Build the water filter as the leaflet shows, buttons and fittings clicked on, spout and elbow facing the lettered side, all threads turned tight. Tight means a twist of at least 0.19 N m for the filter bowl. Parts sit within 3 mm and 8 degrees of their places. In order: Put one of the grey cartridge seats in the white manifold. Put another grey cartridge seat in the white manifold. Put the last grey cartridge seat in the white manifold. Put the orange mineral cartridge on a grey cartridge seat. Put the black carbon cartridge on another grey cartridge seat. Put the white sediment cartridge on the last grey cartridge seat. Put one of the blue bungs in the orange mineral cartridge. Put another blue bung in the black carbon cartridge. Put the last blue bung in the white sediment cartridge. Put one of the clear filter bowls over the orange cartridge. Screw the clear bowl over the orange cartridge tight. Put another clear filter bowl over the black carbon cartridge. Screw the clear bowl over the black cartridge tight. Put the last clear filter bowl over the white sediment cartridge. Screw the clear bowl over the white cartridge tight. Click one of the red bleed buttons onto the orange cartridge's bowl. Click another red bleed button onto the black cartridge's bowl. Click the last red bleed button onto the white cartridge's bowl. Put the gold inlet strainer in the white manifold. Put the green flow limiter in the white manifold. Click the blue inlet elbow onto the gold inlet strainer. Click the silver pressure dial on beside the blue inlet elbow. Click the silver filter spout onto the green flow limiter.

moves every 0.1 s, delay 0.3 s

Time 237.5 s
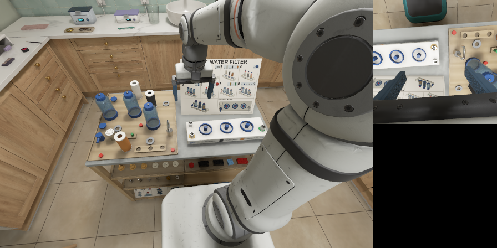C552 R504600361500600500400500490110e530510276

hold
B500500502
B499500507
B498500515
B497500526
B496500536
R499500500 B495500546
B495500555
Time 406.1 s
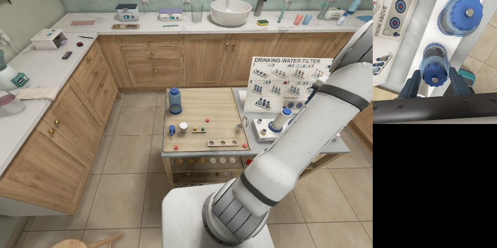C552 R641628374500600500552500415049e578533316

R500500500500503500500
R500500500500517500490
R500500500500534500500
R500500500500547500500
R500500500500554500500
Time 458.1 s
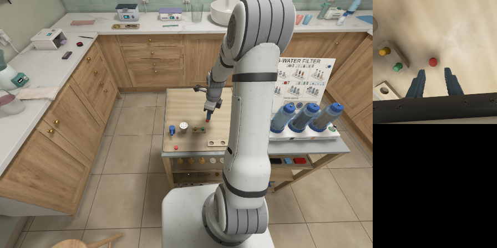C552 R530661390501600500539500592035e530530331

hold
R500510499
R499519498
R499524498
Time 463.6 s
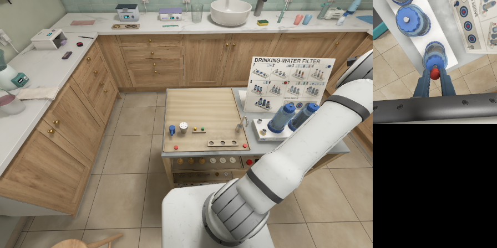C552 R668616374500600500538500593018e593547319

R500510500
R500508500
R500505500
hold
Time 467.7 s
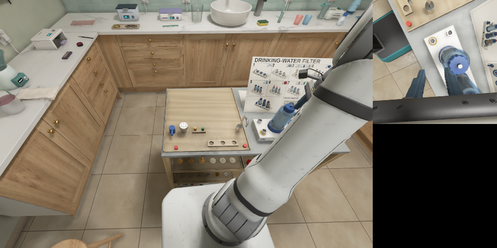C552 R608621360486599505530500595035e559518299

R452532488501497505500
R459539490501498504500
R466546491501499503500
R477551494
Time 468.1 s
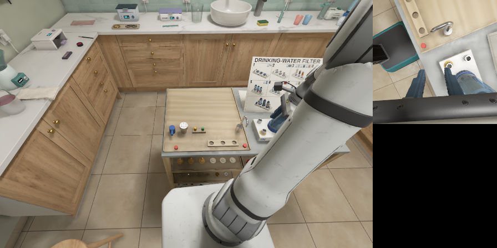C552 R586630354479598506528500596035e551515295

R486551496
R494541499
R498529499
R500514500
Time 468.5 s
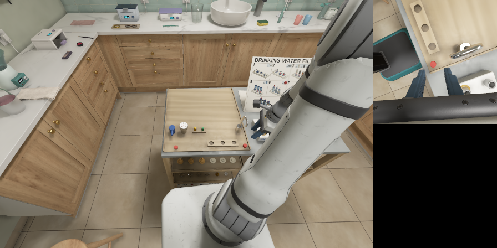C552 R572648351475597507526500597035e553517301

R500505500
R500500500
hold
hold
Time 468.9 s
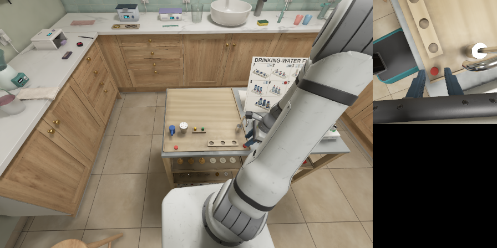C552 R570661350475597507526500597035e559522310

R499509499
R498519499
R499524499
R500521500
R500512499
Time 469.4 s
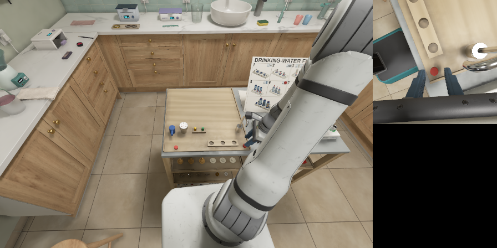C552 R570662350475597507526500597035e559522311

hold
hold
R500500500500500500475
hold
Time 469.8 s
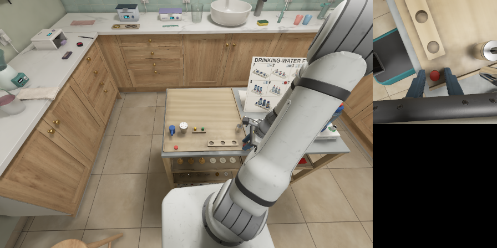C552 R570670350475597507526500597035e563527317

hold
hold
hold
hold
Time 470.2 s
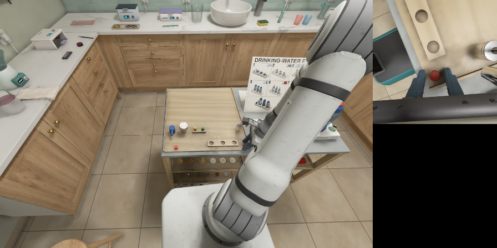C552 R570670350475597507526500597032e564527317

hold
hold
R500489500
R500476499
R500460499
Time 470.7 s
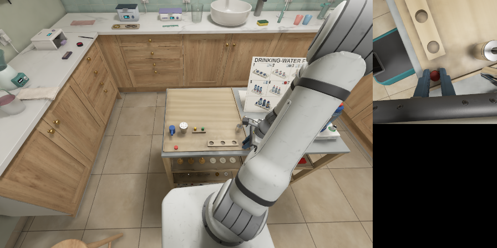C552 R570670350475597507526500597018e564527317

R500451499
R504444501500499500500
R508442503500498500500
R515442505500495500500
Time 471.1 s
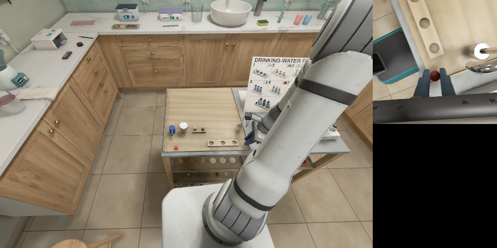C552 R570661350475597507526500597018e559522311

R520444507499493501500
R526448509499492501500
R532453512500492500500
R538463514500489500500
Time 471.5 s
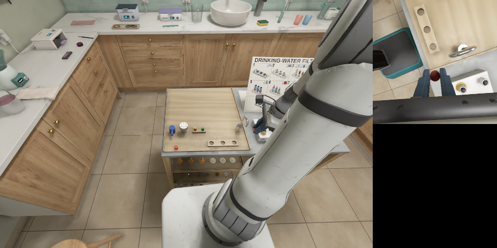C552 R574636351475597506521499598018e549515295

R543474515500486500500
R549487518500483500500
R553494519500482500500
R556499520500481500500
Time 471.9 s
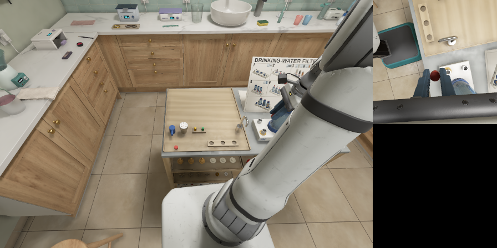C552 R587618356474597502508500600018e549514293

R557500520500482500500
R557501520500482499500
R556501519500482499500
R554501518500483499500
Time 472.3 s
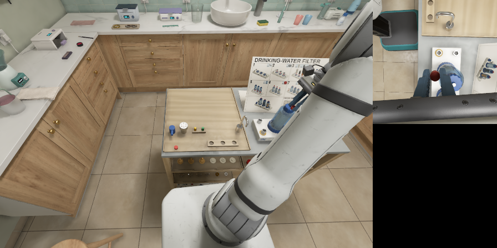C552 R609615363474596496483500599018e562520303

R551501517501484500500
R541500514501487500500
R528500510500491500500
R514500505500495499500
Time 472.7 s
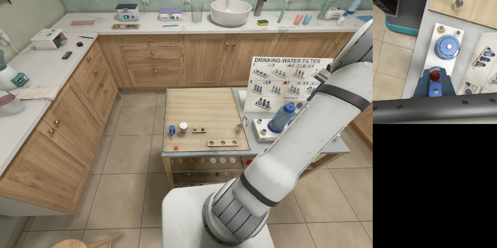C552 R631615370476597489460500592018e577532315

hold
hold
hold
hold
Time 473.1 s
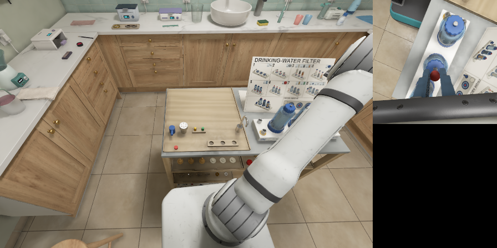C552 R641616374477597487449500586018e586542321

R498505499
R497510498
R496513498
R497512499
R498510499
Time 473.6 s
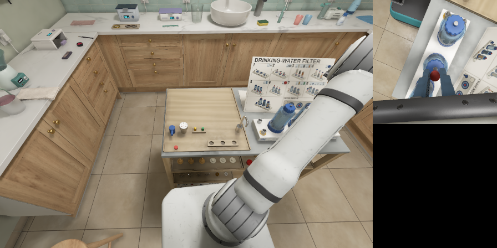C552 R641616374478597487449500586018e586541321

R499508500
R500505500
hold
hold
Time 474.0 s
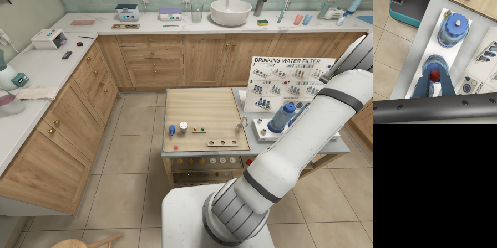C552 R640621373478597487449500586018e585541321

R500503500
R500506500
R500508500
R500507500
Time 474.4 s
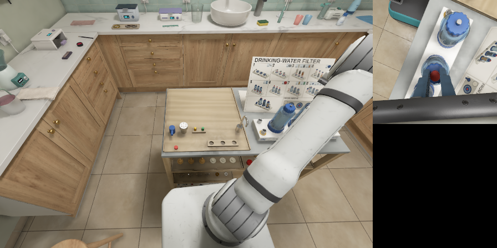C552 R640622373478597487449500586018e586542321

R500507500
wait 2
R500502500
R500498500
R500497500
hold
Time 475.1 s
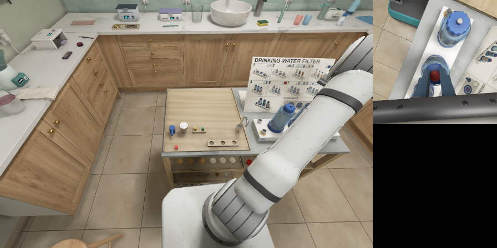C552 R640624373478597487449500586018e586542321

hold
R500498500
R500499500500500500510
R500500500
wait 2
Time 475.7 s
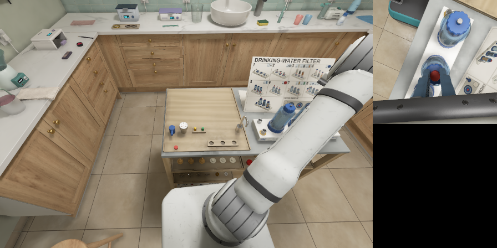C552 R640623373478597487449500586018e586542321

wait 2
R500490500
R497480499500500500507
R483478497501500499500
R467485494
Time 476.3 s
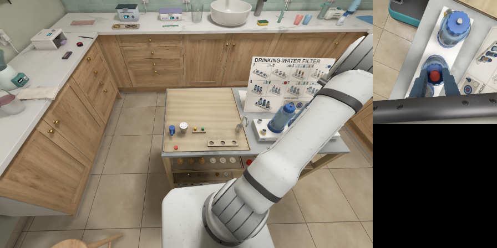C552 R640624373478597487449500586028e586542321

R453492492501500498500
R447497491501500498500
R444501490501500498500
R444505490501501498500
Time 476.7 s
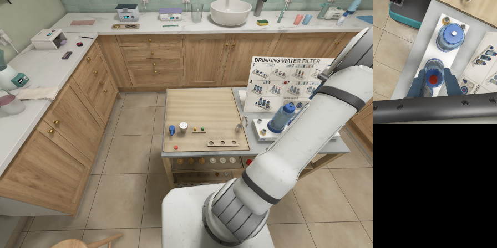C552 R633617372479597488449500586035e580536318

R444509491501501498500
R445512491501500498500
R446515491501500498500
R447518491502500498500
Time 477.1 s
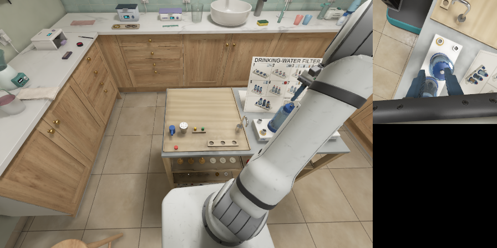C552 R612617368482598489450500586035e565524310

R447519491502500498500
R447519491
R447519491501500499500
R447520491501500498500
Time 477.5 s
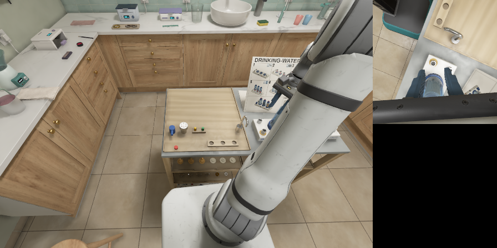C552 R589623365485599491450500587035e553518304

R447520491502500498500
R447519491502500498500
R447519491
R447519491501500498500
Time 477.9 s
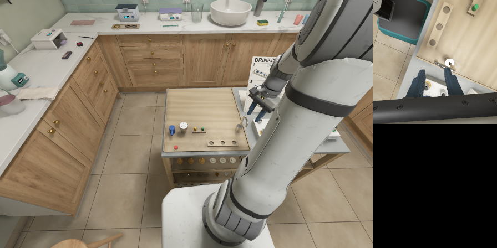C552 R568631361488599493450500587035e544515299

R447520491501500498500
R447520491501500498500
R447520491501500499500
R447519492502500499500
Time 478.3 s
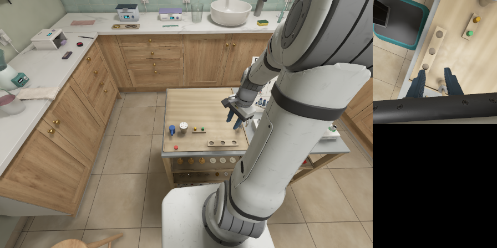C552 R549638358491599495450500587035e537514297

R447519492502500499500
R446519491501500498500
R446520491501500498500
R447520491501500498500
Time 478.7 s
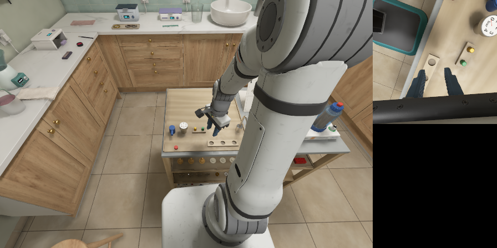C552 R525647354495600497450500587035e530514300

R449519492501500499500
R452517493501500499500
R461514495
R473510496501500500500
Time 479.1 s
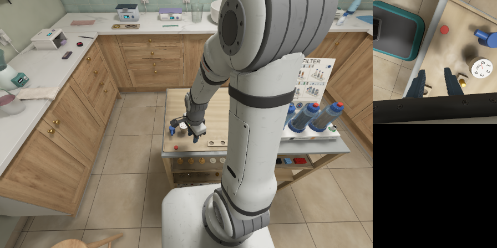C552 R503655350498600499450500587035e520517305

R486505499
hold
hold
hold
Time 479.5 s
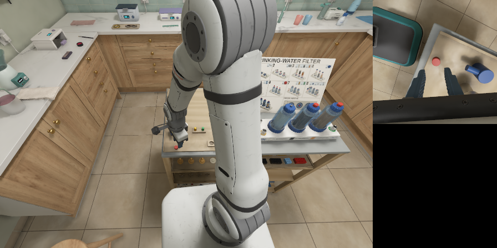C552 R489660348500600500450500586035e510520309

R500510499
R499519499
R499524499
R499520500
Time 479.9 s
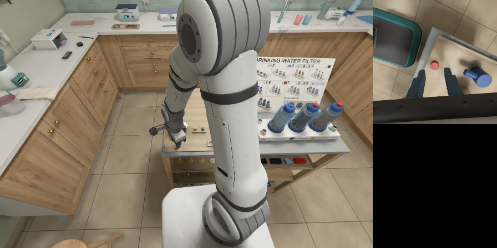C552 R486661348500600500450500587035e509521310

R500513500
R500505500
hold
R500499500500500500475
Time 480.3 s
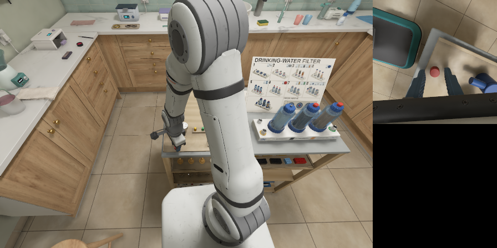C552 R486669348500600500450500587035e505525316

hold
hold
hold
hold
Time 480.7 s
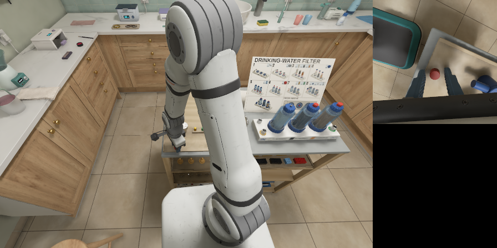C552 R486671348500600500450500586035e504526318

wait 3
R503491500
R507482501
R522477504
R536479507
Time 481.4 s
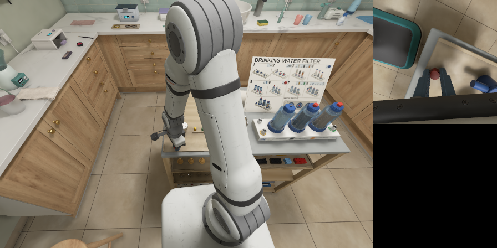C552 R486671348500600500450500586018e504526317

R547479510
R550478510
R551477510
R551477510
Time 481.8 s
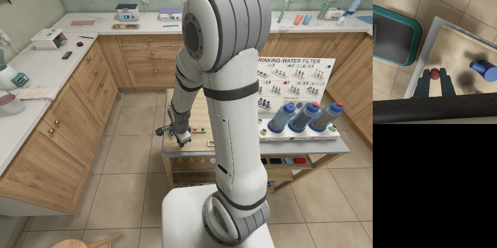C552 R494663349499600500450500586018e512521312

R551477511
R551477510
R551477510
R551477511
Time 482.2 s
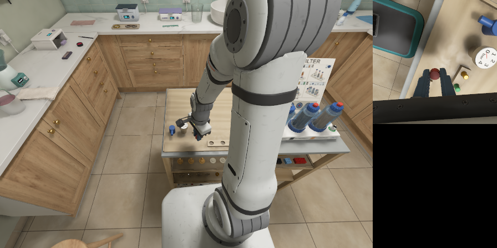C552 R514654353499600500450500586018e525516305

R551477511
R552477511
R552477511
R551477511
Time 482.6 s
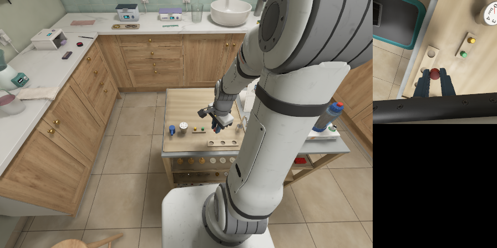C552 R534645357499600500450499587018e533514298

R551477511
R551477511
R552477511
R551477511
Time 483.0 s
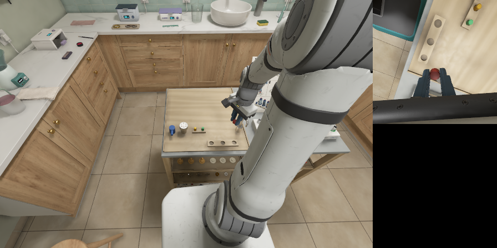C552 R555635361499600500450500587018e538513295

R551478511
R551479510
R552481511
R553484511
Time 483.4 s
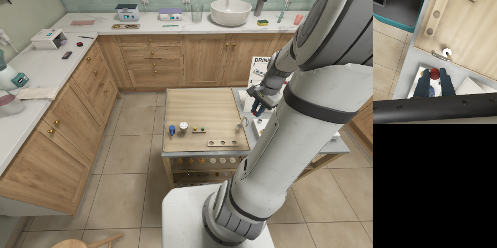C552 R576626365499600500450500587018e543514296

R552488511
R548493510
R538496507
R526499505
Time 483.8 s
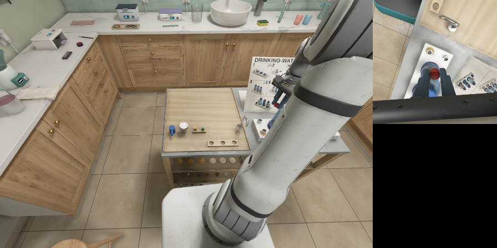C552 R597618370500600500450500587018e551517301

R513499503
hold
R501500500
hold
